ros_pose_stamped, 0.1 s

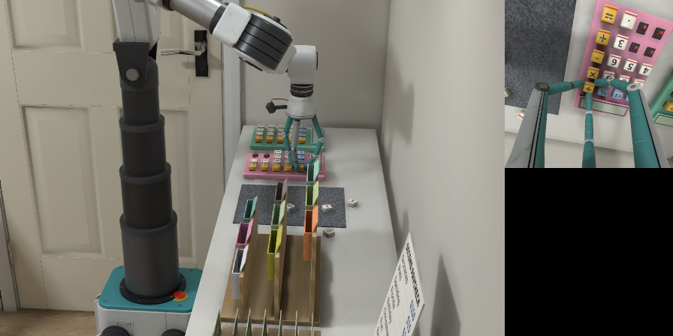R 429 -16 36, 0 0 -100, 27 96 0, 22, tips 0 -16 199, 16 10 200, -15 9 200. Base. Camera 465 -1842 853, -8 91 -41, 100 9 0
pose: {position: {x: 0.4289, y: -0.0162, z: 0.0359}, orientation: {x: -0.135, y: -0.991, z: -0.001, w: 0.002}}
gripper: {position: 0.0223}
thumb: {thumb_x: 0.0000, thumb_y: -0.0161, thumb_z: 0.1995}
index: {index_x: 0.0164, index_y: 0.0099, index_z: 0.1996}
middle: {middle_x: -0.0148, middle_y: 0.0092, middle_z: 0.1997}
base: {forward: 0.0000, left: 0.0000, turn_left: 0.000}

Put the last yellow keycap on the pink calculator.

pose: {position: {x: 0.4288, y: -0.0163, z: 0.0355}, orientation: {x: -0.135, y: -0.991, z: -0.001, w: 0.002}}
gripper: {position: 0.0243}
thumb: {thumb_x: 0.0000, thumb_y: -0.0167, thumb_z: 0.1992}
index: {index_x: 0.0174, index_y: 0.0109, index_z: 0.1996}
middle: {middle_x: -0.0158, middle_y: 0.0102, middle_z: 0.1997}
base: {forward: -0.0001, left: 0.0000, turn_left: 0.000}
